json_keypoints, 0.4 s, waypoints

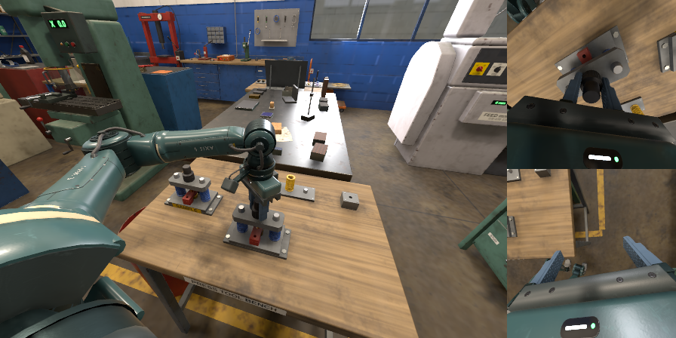R 418 -280 243, 40 16 -90, 38 -92 0, 110. L 412 209 115, 0 0 -100, 48 88 0, 35. Base. Camera 105 44 492, 71 41 -57, 50 -86 0
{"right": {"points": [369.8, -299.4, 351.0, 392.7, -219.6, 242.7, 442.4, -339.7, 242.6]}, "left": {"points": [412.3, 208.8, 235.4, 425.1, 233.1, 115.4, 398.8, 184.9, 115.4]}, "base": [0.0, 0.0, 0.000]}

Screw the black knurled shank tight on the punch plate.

{"right": {"points": [369.4, -298.9, 351.8, 392.4, -219.1, 243.6, 442.0, -339.2, 243.5]}, "left": {"points": [412.3, 208.6, 235.4, 427.9, 237.1, 115.4, 396.1, 180.4, 115.4]}, "base": [-0.4, -0.3, 0.000]}
